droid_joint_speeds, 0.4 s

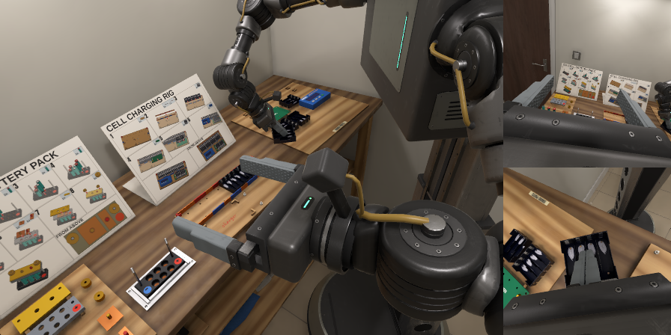R joints 78 33 -122 92 -74 20 143, 335 -317 105, -61 -5 -79, -8 100 0, 0. L joints -3 45 55 139 -68 6 -97, 433 400 505, 85 -52 -7, -52 -85 -5, 110. Torso joints 935. Base. Camera 370 667 759, 7 -77 -63, -99 -1 -10

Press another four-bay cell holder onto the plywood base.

[0.15, -0.50, -0.30, -0.14, 0.01, 0.05, -0.38, 1.00, 0.00, 0.00, 0.00, 0.00, 0.00, 0.00, 0.00, 0.00, 0.000, 0.000, 0.000, 0.000]
